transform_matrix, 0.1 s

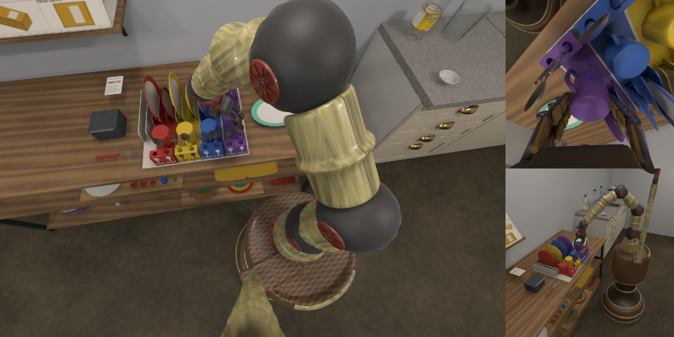R 553 9 146, 24 -32 -91, 80 60 0, 73. Base. Camera 29 166 837, 36 -18 -92, -44 -90 0
matrix: -0.552 0.797 0.245 0.553 0.729 0.604 -0.322 0.009 -0.405 0.001 -0.914 0.146; gripper: 0.073
base: 0.000 0.000 0.000

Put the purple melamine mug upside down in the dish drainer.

matrix: -0.548 0.797 0.255 0.555 0.730 0.604 -0.320 0.009 -0.409 0.011 -0.913 0.136; gripper: 0.064
